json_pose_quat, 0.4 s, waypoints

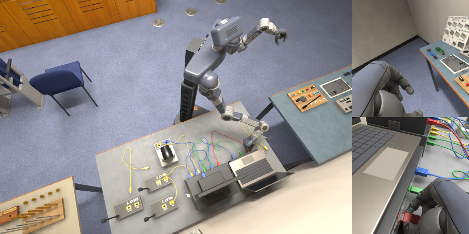R 561 -291 41, 34 -34 -87, -67 -74 3, 2, tips 11 36 123, 15 61 126, 6 45 63, -10 43 56, -22 42 51. L 410 470 477, 47 2 -88, -60 -72 -34, 17, tips 15 -24 124, 16 -69 125, 6 -44 74, -10 -40 66, -21 -39 59. Base. Camera 206 -897 1477, -20 38 -90, 89 46 0
{"right": {"position": [0.561, -0.291, 0.041], "rotation": [0.102, 0.904, -0.346, 0.229], "gripper": 0.002, "thumb": [0.011, 0.036, 0.123], "index": [0.015, 0.061, 0.126], "middle": [0.006, 0.045, 0.063], "ring": [-0.010, 0.043, 0.056], "little": [-0.022, 0.042, 0.051]}, "left": {"position": [0.410, 0.470, 0.477], "rotation": [0.100, -0.901, 0.359, -0.221], "gripper": 0.017, "thumb": [0.015, -0.024, 0.124], "index": [0.016, -0.069, 0.125], "middle": [0.006, -0.044, 0.074], "ring": [-0.010, -0.040, 0.066], "little": [-0.021, -0.039, 0.059]}, "base": [0.000, 0.000, 0.000]}

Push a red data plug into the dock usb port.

{"right": {"position": [0.572, -0.292, 0.043], "rotation": [0.100, 0.904, -0.342, 0.237], "gripper": 0.000, "thumb": [0.019, 0.065, 0.110], "index": [0.022, 0.027, 0.108], "ring": [-0.010, 0.044, 0.055], "little": [-0.021, 0.042, 0.051]}, "left": {"position": [0.412, 0.469, 0.477], "rotation": [0.100, -0.902, 0.359, -0.220], "index": [0.015, -0.069, 0.125], "ring": [-0.010, -0.040, 0.067], "little": [-0.022, -0.039, 0.059]}}
